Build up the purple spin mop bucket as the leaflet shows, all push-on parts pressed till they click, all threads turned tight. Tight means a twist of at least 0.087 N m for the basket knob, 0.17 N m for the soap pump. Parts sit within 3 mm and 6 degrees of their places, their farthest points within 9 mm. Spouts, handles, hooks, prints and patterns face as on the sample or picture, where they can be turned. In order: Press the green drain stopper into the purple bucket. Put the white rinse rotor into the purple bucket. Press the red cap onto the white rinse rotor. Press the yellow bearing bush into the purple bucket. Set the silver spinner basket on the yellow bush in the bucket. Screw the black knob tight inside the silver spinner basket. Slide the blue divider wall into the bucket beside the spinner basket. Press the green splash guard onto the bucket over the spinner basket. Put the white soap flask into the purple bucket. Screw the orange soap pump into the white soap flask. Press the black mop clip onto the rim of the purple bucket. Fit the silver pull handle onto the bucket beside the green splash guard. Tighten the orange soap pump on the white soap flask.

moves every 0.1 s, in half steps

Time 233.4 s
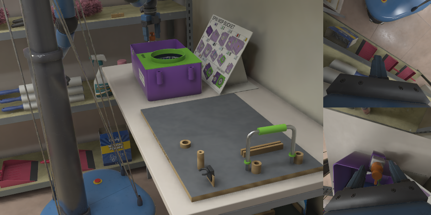C525 R483636742500600499569500573066e467562665 L354711724500600500422500437000e390595680

R502498501502394501500
R500500500502394501500
R499500497499394502500
R500498500500394500500
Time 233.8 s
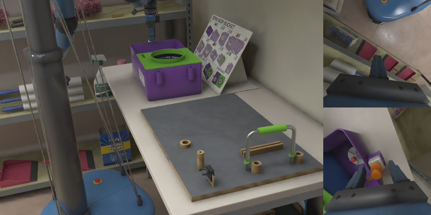C525 R483636742500600500495500600066e468562665 L354710724500600500422500437000e390595680

R500498500500394500500
R498500499500394500500
R500500500500394500500
R500500500499394502500
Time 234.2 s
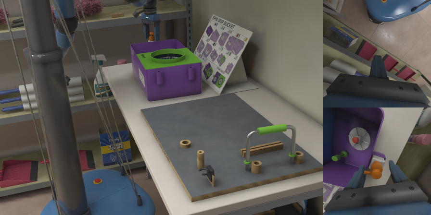C525 R483636742500600500424500565066e467562665 L354711724500600500422500437000e390595680

R500498500499392502500
R501500498500392500500
R501500498500394500482
R500500500500394500500
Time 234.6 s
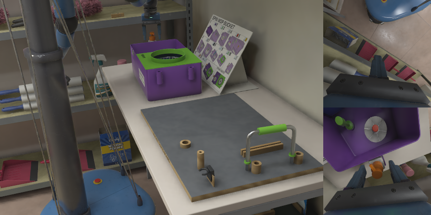C525 R484636742500600499401500488066e468562665 L354711724500600500422500437000e390595680

R500498500500402500500
R498500499500440500500
R498500499500480500500
hold
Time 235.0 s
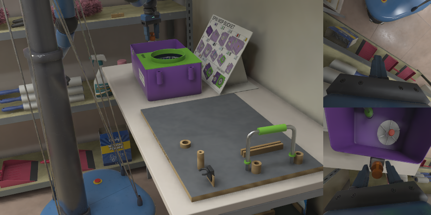C525 R483636742500600499417500444048e467562665 L354711724500600500422500437000e390595680

R500498500500500500480
hold
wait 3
R500500500
hold
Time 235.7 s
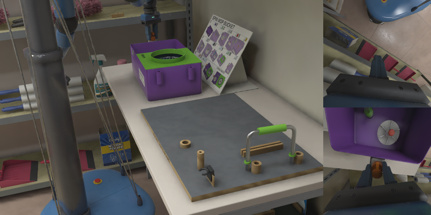C525 R483636742500600499417500444031e467562665 L354710724500600500422500437000e390595680

hold
R500500500500546500500
R500500500500590500500
R501500498500604500500
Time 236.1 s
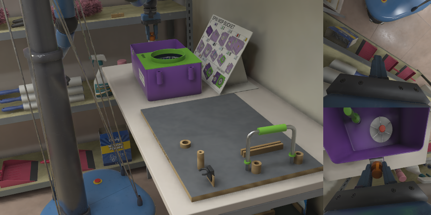C525 R483636742500600499401500485031e467562665 L354711724500600500422500437000e390595680

R501500498500606500500
R500500500500606500500
R500500500500606500500
R500500500501606498500
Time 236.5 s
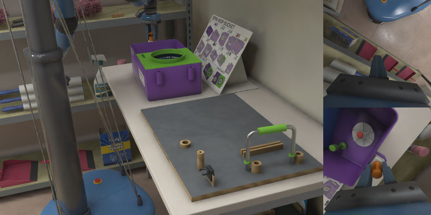C525 R484636742500600499421500562031e468562665 L354710724500600500422500437000e390595680

R500500500499606497500
R498500499500606500500
R498500499500608500500
R500500500500608500500
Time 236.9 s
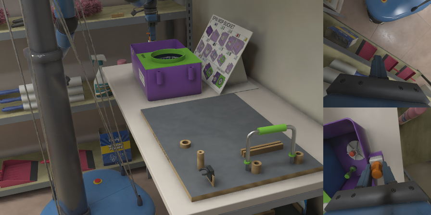C525 R484636742500600499491501600031e468562665 L354710724500600500422500437000e390595680

R500500500500606500500
R499500502500606500500
R499500502500606500500
R499500502501606498500
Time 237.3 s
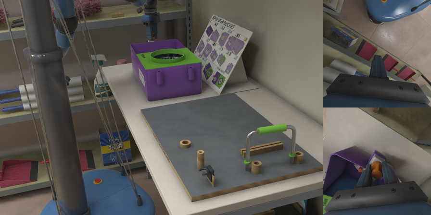C525 R484636742500600499566501575031e468562665 L354710724500600500422500437000e390595680

R499500502501606498500
R499500502500606500500
R499500502500600500535
R500500500500562500500
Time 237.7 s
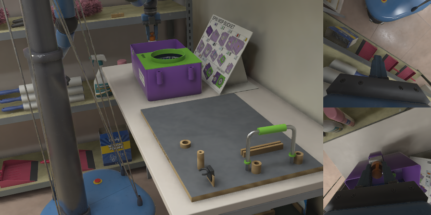C525 R484636742500600499599500510031e468562666 L354710724500600500422500437000e390595680

hold
hold
hold
R500500500500500500500
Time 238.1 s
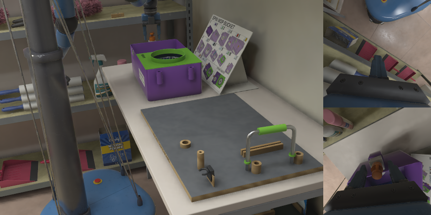C525 R484636742500600499600500507066e468562665 L354711724500600500422500437000e390595680

hold
hold
R498500499500492500500
R500500500500454500500
R500500500500414500500
